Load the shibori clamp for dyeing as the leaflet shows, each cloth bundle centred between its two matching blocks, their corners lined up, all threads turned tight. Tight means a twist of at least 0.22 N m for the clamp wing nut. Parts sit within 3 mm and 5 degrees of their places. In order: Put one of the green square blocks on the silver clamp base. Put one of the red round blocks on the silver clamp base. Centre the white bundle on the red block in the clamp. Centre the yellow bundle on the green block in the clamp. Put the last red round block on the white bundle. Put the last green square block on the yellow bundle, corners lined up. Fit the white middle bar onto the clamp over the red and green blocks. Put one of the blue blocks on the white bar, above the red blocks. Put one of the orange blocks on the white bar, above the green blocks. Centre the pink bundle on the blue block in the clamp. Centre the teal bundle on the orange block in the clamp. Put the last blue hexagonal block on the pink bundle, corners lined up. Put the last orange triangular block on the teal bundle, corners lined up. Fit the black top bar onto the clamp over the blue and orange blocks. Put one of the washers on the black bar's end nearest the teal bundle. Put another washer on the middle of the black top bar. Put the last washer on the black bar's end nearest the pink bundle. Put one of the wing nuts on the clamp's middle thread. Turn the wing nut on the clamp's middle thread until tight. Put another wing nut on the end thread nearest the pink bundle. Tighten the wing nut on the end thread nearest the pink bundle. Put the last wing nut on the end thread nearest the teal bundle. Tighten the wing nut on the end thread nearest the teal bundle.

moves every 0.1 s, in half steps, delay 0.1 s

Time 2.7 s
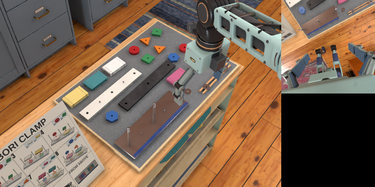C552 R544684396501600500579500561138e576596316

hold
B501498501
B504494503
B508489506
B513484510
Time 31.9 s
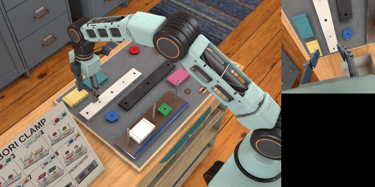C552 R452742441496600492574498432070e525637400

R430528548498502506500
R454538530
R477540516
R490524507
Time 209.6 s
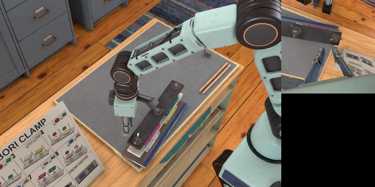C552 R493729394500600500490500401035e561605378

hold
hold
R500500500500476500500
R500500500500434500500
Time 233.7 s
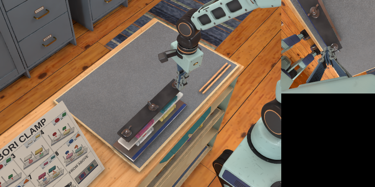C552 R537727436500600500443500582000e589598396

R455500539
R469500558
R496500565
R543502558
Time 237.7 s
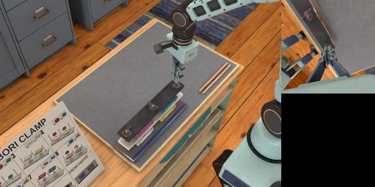C552 R536724443500600500443500582003e588598399

hold
hold
hold
R500506500
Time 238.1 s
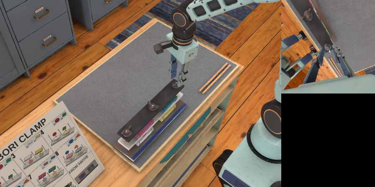C552 R536724443500600500443500582034e588598399

R500516500
R498522499
R500522500
R500516500
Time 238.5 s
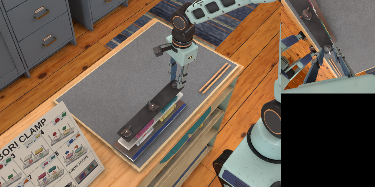C552 R536727443500600500443500582034e587599400

hold
hold
hold
R500500500500500500466
hold
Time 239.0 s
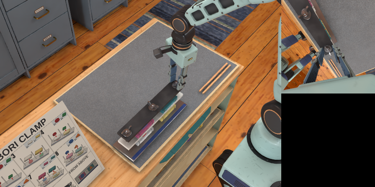C552 R536729443500600500443500582034e587600402

hold
hold
hold
hold
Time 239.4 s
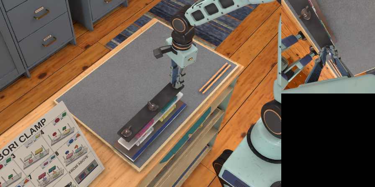C552 R536729443500600500443500582015e587600402

R499500502500524500500
R499500502500568500500
R500500500500600500500
R500500500500610500500
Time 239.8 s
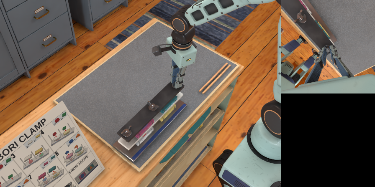C552 R536729443500600500463500593015e586600401

R500500500500610500500
R499500502500610500500
R499500502500608500500
R499500502500610500500
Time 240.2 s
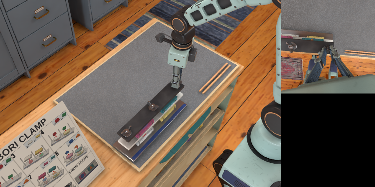C552 R536729443500600500543500590015e584599399

R499500502500610500500
R499500502500608500500
R499500502500584500500
R499500502500544500500
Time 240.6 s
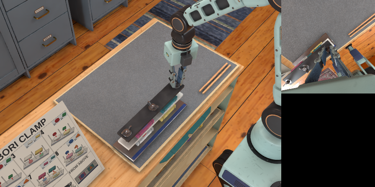C552 R536729443501600500595500530015e582599398

hold
hold
R499498502500544500500
R499498502500590500500
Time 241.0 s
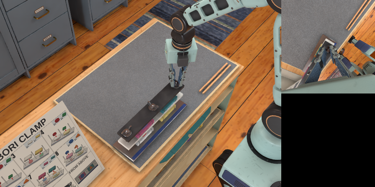C552 R536729443501600499599499511015e582599397

R499498502502608501500
R500498500502608501500
R499498502500610500500
R499498502500610500500
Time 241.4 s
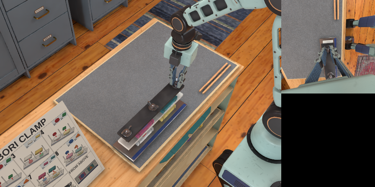C552 R536729443500600500581500442015e580599395

R500498500500612500500e497500495
R500498500500608500500
R500498500500610500500
R500498500500602500500
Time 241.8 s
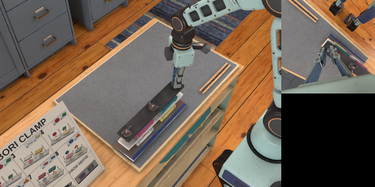C552 R536729443500600500512500401015e579599394

R500498500500566500500
hold
hold
hold
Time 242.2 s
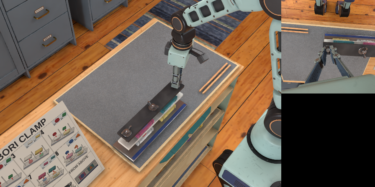C552 R536729443500600500464500407015e578600393

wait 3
R500496500
hold
hold
R498496499500500500529
hold
hold
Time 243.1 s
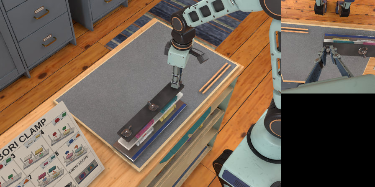C552 R536729443500600500464500407018e578600393

R502500501
hold
hold
R500500500500476500500
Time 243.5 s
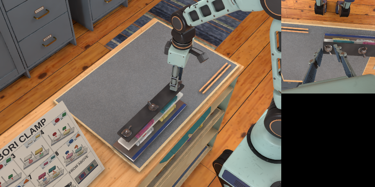C552 R536728443500600500464500407044e578599393

R500500500500432500500
R500500500500400500500
R500500500500390500500
R500500500500390500500
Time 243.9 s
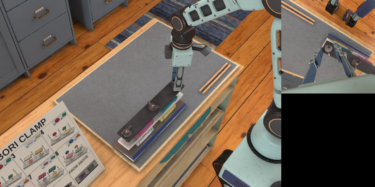C552 R536728443500600500517500401044e579599394

R500500500500388500500
R500500500500388500500
R500500500500390500500
R500500500500390500500
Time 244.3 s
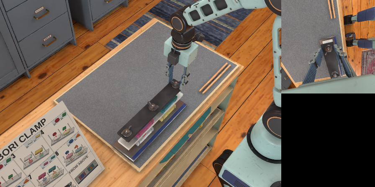C552 R536728443500600500585499447044e581599396

R500500500500392500500
R500500500500390500500
R500500500500390500500
R500500500500388500500
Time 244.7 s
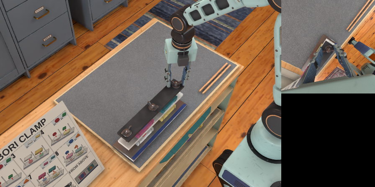C552 R536728443501600500597500526044e582599397

R500500500500388500500
R500500500500390500500
R500500500500390500500
R500500500500390500500
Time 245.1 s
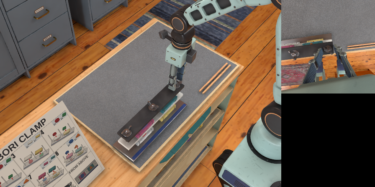C552 R536728443500600500546500589044e584599399

R500500500500388500500
R500500500500390500500
R502500501500390500500
R500500500500390500500
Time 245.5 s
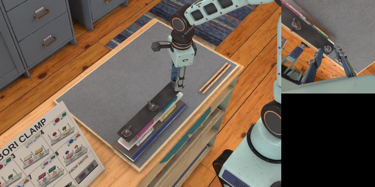C552 R536728443500600500465500594044e585599401

R500500500500390500500e514502515
R500500500500390500500
R502500501500390500500
R500500500500388500500
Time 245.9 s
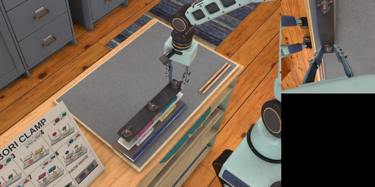C552 R536728443501600500407501538044e588600403

R500500500500390500500
R500500500500390500500
R500500500500392500500
R500500500500404500500
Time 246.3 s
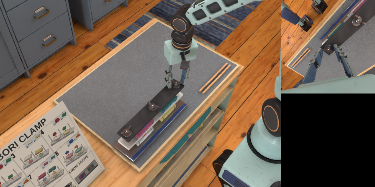C552 R536728443501600500410501457044e590600406

R500502500500430500500
R500502500500446500500e515506519
R501502498498452499500e537516544
R502500501498456499500e556526566
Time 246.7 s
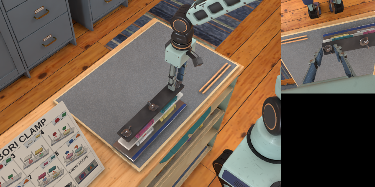C552 R536729443501600500444501417044e593601409

R499498502499472502500e546522551
hold
R499500498500498500500
R500502500
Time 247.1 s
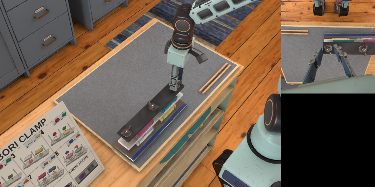C552 R536728443500600500459500409044e601605418

R502500501500500500460
R500500500500500500460
R500500500500500500460
R500500500500500500468
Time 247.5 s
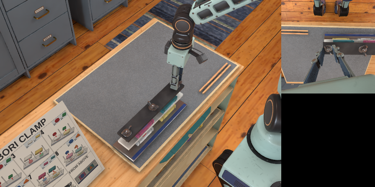C552 R536728443500600500459500409025e601605418

R500500500
hold
R500500500500504500500
R500500500500538500500e503500503
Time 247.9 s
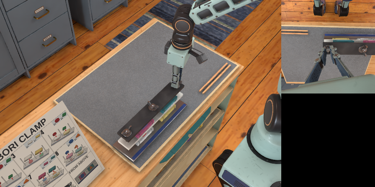C552 R536728443500600500459500409015e601605419

R500500500500580500500
R500500500500604500500
R500500500500610500500
R500500500500612500500
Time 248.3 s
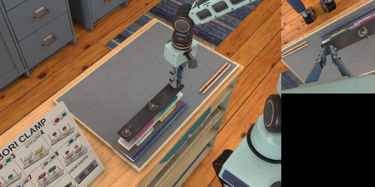C552 R536729443500600499414500448015e599604416

R500500500501608498500
R500498500501608498500
R500498500500610500500
R500498500500608500500
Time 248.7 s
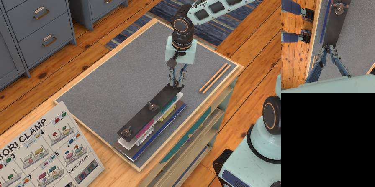C552 R536729443500600499404500527015e594602410

R499498502500606500500
R499498502501572498500
R499498502501530498500
R499498502500506500500
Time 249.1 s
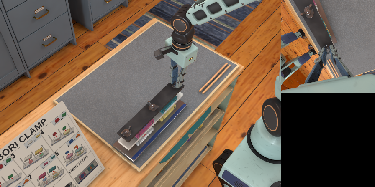C552 R536729443501600500438501579015e591601407

hold
hold
R500498500500544500500
R500498500500590500500
R499498502500608500500
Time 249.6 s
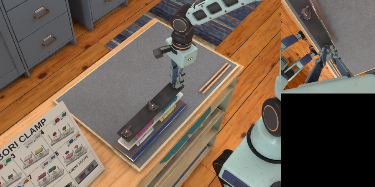C552 R536729443501600500450501586015e590600406

R499498502500610500500
R499498502500610500500
R499498502500612500500
R499498502500610500500
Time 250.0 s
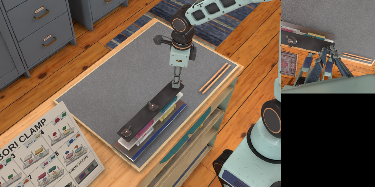C552 R536729443500600499528500596015e588600403

R499498502500610500500
R499498502500612500500
R500498500500606500500
R500498500502566501500
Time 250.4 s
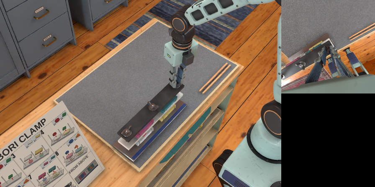C552 R536729443500600499589500545015e586600401

R500498500500526500500
hold
hold
R499498502500502500518
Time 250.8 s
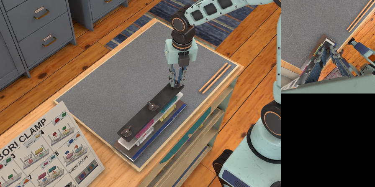C552 R536729443500600499598500518015e585600400

hold
hold
R501500498
hold
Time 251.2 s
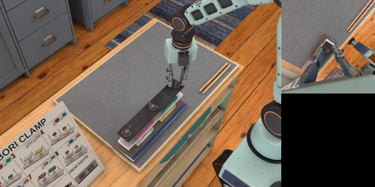C552 R536728443500600500599500517033e585600400

hold
Re489500488
Re482500482
Re482500482
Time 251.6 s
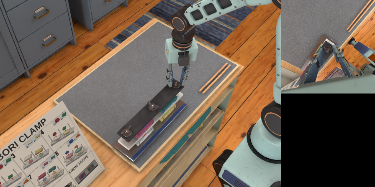C552 R536728443500600499599500517033e584600399

Re484500485
Re484500485
Re482500484
Re482502482
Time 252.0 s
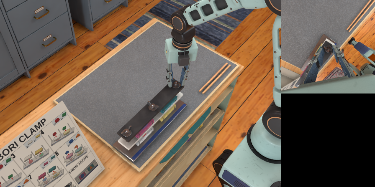C552 R536728443500600499599500517033e581599396

Re482502482
Re482502482
Re482502482
Re480504482
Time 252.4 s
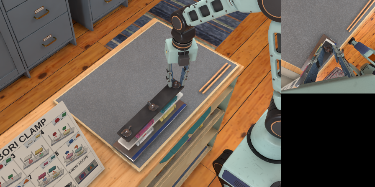C552 R536728443500600499599500517033e577600392

R500496500
R498476499
R502450501
R511426491
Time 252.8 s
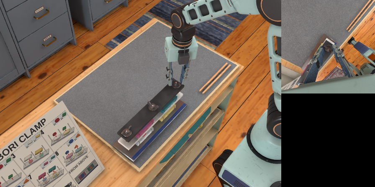C552 R536725443500600500599500517033e576600389

R521414477
R538420461
R552436449
R564450437
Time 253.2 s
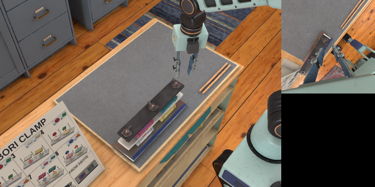C552 R542708437500600500599500517033e593595383

R570462433
R573470429e628516477
R570478433e614524479
R552496449e580520484
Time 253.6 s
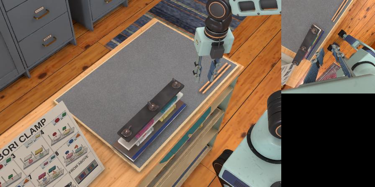C552 R556700423499600500599500517033e621596377

R532512468
R513514485
R506504495
hold
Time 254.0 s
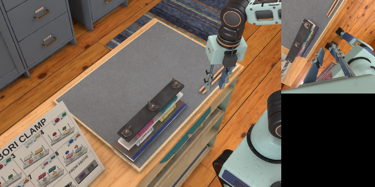C552 R562701417500600500599500517033e633600374

R500500500
hold
hold
R498502499
hold
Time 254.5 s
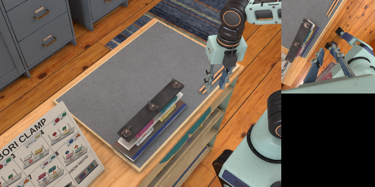C552 R562701417500600500599500517033e633599374

hold
hold
hold
hold
